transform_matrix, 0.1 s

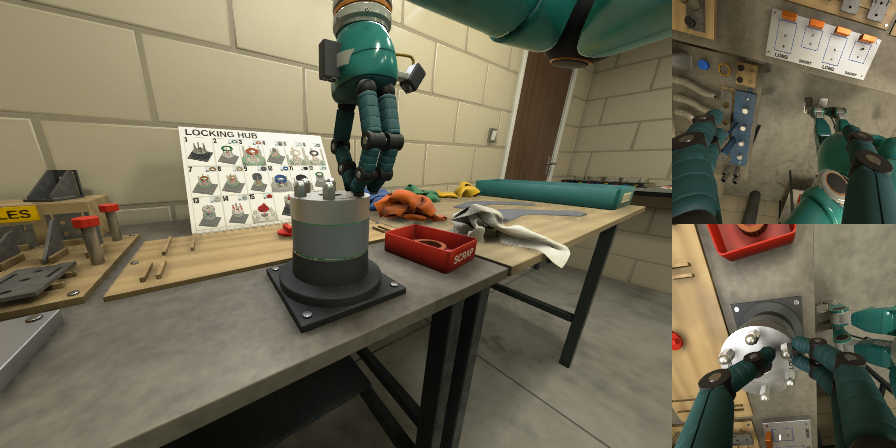R 369 -257 1001, 0 0 -100, -97 24 0, 18, tips 0 -18 145, 12 16 147, -12 17 147. L 339 403 1263, 0 0 -100, 0 -100 0, 126, tips 0 75 145, 12 -74 147, -12 -74 147. Base. Head -40 15. Camera 175 -60 1019, 74 -62 -26, -64 -77 0
right matrix: -0.238 -0.971 0.002 0.369 -0.971 0.238 -0.002 -0.257 0.002 -0.002 -1.000 1.001; gripper: 0.018; thumb: 0.000 -0.018 0.145; index: 0.012 0.016 0.147; middle: -0.012 0.017 0.147
left matrix: 1.000 0.000 0.004 0.339 0.000 -1.000 0.000 0.403 0.004 0.000 -1.000 1.263; gripper: 0.126; thumb: 0.000 0.075 0.145; index: 0.012 -0.074 0.147; middle: -0.012 -0.074 0.147
base: 0.000 0.000 0.000
head: -0.698 0.262

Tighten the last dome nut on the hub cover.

right matrix: 0.256 -0.967 0.002 0.369 -0.967 -0.256 -0.001 -0.256 0.001 -0.002 -1.000 1.000; index: 0.012 0.017 0.147; middle: -0.012 0.017 0.146
